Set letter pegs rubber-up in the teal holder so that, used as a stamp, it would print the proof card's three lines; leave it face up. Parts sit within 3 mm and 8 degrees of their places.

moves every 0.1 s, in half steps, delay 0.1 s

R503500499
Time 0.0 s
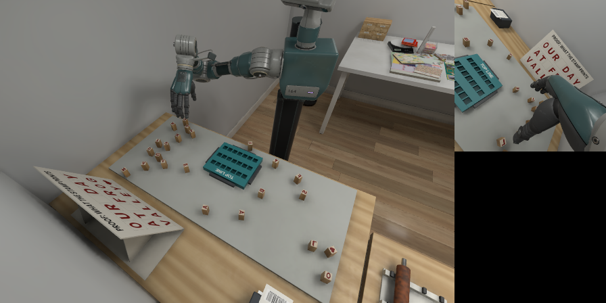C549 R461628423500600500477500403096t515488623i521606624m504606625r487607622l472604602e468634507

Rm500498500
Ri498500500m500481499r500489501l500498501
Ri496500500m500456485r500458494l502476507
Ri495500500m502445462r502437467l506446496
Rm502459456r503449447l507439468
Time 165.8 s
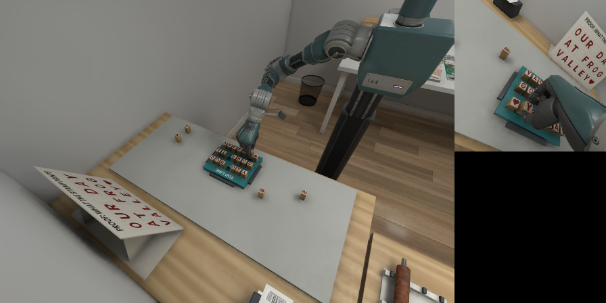C549 R521672399500600500445500417008t515528625i516558626m506545563r490542556l478542551e563632496

R503498499
hold
R499500497504502498500
R498504496505502496500
R498506496505502496500
R501510498
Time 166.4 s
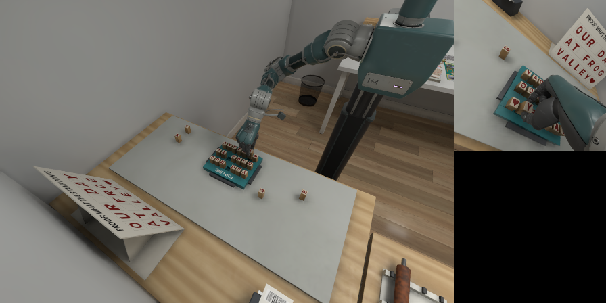C549 R521673399502600501444502417008t515528625i516558626m506545563r490542556l478542550e561632495

R503508499
R504510501
R504510501
R503510499
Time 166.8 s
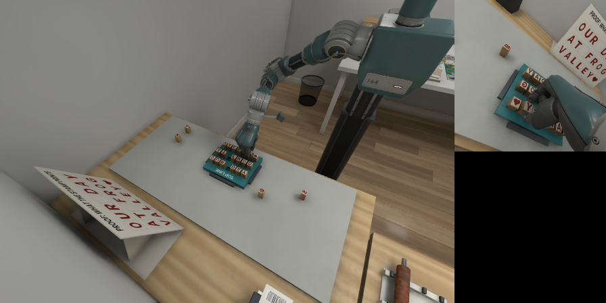C549 R521675398503600503444504417008t515528625i516558626m506545563r490542556l478542550e561633494

R500510500
R502508501
R503506499
hold
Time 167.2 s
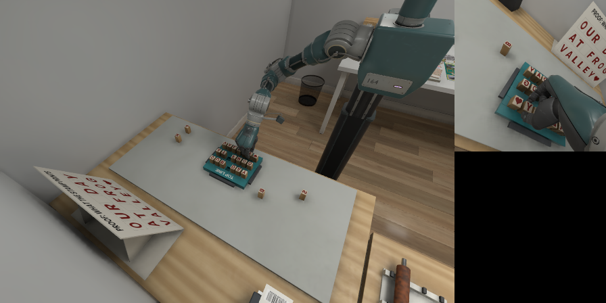C549 R521677399503600503444504418008t515528625i516558626m506545563r490542556l478542550e562633494

R503500499
hold
Rt502510498i501491497r500501500
Rt500503499i500497499
R503498499t500499500i500501500r500499500
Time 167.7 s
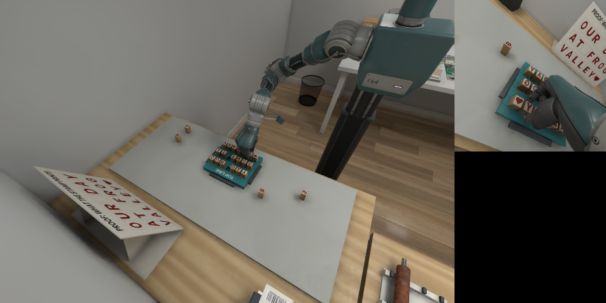C549 R521677398503600503444504417009t515528625i516558626m506545563r490543556l478542550e562633494

Rt500499500i500501500r500499500
Rt500498500i500502500
Rt500498500i500502500
R502496501t500495500i499507500m500500502r500500501l500499501
R502482501t500491500i499513500m500501504r500498503l500499503
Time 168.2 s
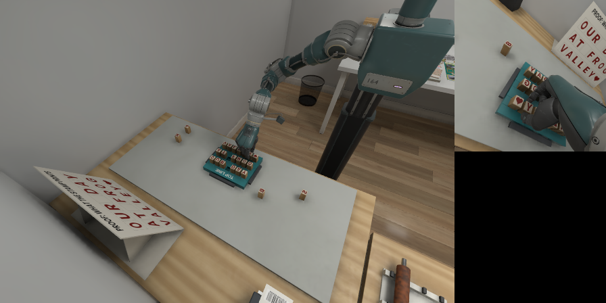C549 R521677398503600503444504417012t515525625i516561626m506545563r490542556l478542550e562633494

R502464501t500490500i499514500m500499505r500499506l501497504
R496434502500498500500t500494499i500510499m500498508r500499504l501498505
R486410510500494500500t500499500m500498505r500500503l500499503
R462394525499484502500m500499505r500500502l500500502
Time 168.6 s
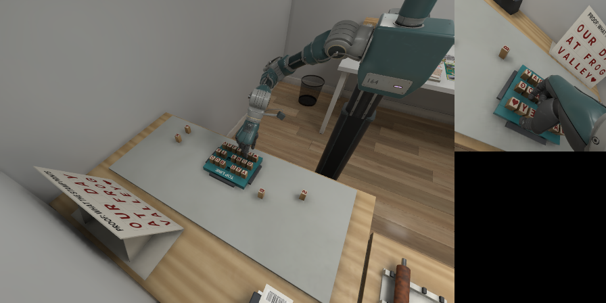C549 R520670399503600503444504417028t515516624i515575626m506544569r490540561l479539555e559631495

R436390539499476502500r500500502l500500502
R409396555499466502500m500500502r500500502
R392412566499460502500r500500502l500500502e466460497
R385440570497456501500r500500502
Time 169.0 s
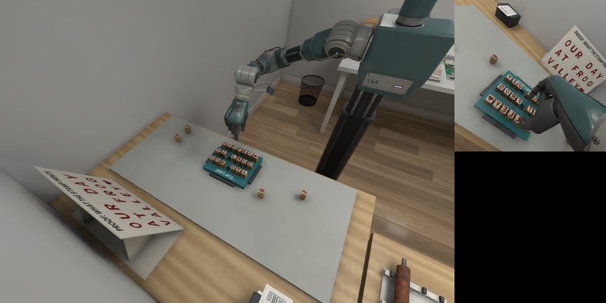C549 R508648406501600502458503409028t515517625i515577625m506543574r490540563l478539557e552620498

R387466567497456501500r500500502l501500502
R402486558498462503500
R424496546498472503500
R456500531501482503500
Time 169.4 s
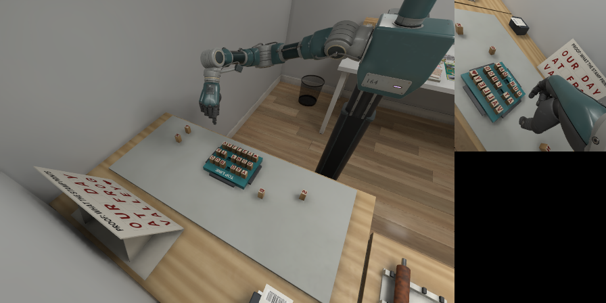C549 R485640420501600500487500401028t515517625i515577625m506543574r490540566l479539560e545613495

R479498517502490501500
R496498507
hold
hold
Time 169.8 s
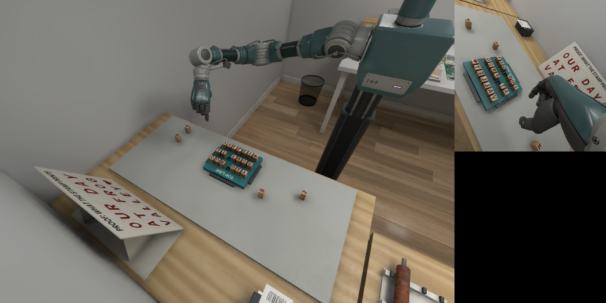C549 R478640424501600500496500400028t515517625i515577625m506543574r490540566l479539560e541609493

hold
hold
hold
hold
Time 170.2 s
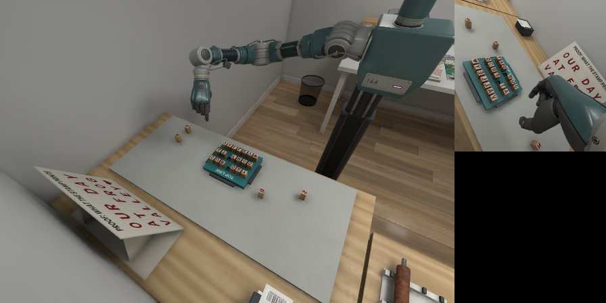C549 R478640424500600500495500400028t515517625i515577625m506543574r490540566l479539560e541609493

hold
hold
hold
hold
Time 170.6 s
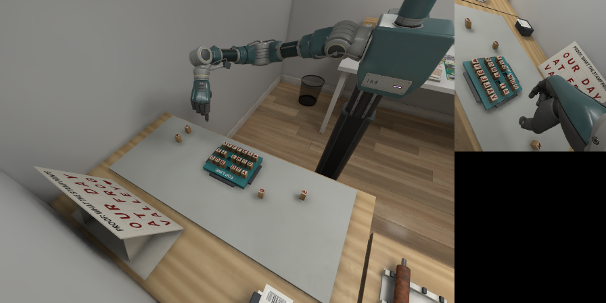C549 R478640424500600500495500400028t515517625i515577625m506543574r490540566l479539560e541609493

done
